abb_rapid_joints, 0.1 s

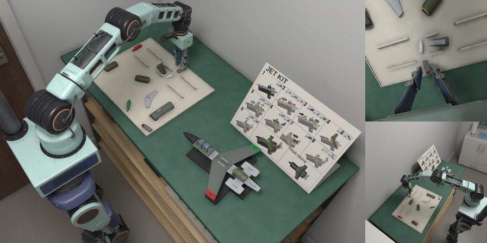R joints -16 69 0 50 1 62 15, 673 188 58, -1 0 -100, -2 100 0, 27. Torso joints 455. Base. Camera -74 -754 1203, 38 47 -80, 78 -62 0
MoveAbsJ [-16.4,69.1,-0.3,49.7,0.5,61.6,14.8], vmax, fine, tool0;
g_MoveTo 27.0;
Set_torso [455.3];
Set_base [0.0,0.0,0.0];

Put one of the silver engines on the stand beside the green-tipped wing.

MoveAbsJ [-16.4,69.6,-0.3,49.6,0.5,61.1,14.8], vmax, fine, tool0;
